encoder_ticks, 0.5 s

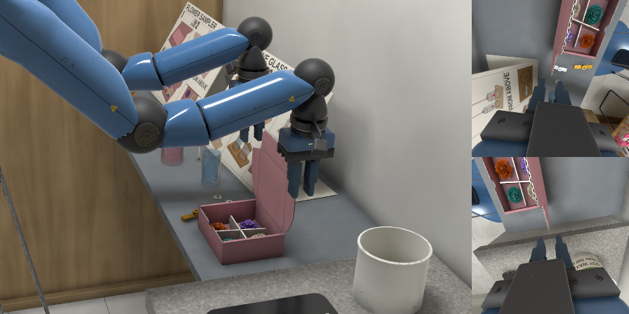R joints -8 38 70 3 -107 -89, 639 -124 186, 0 5 -100, 99 14 0, 22. L joints -7 30 83 3 -112 -74, 601 144 186, 1 -5 -100, -99 -14 -1, 22. Torso joints 800. Base. Camera 219 -1407 848, 20 89 -41, 98 -20 5
1956,2477,2840,2084,830,1035,22,1971,2392,2989,2082,775,1205,22,800,0,0,2048

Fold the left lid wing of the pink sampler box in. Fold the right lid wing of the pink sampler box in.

1920,2483,2794,2083,864,1069,22,1942,2403,2933,2083,814,1238,22,800,0,0,2048
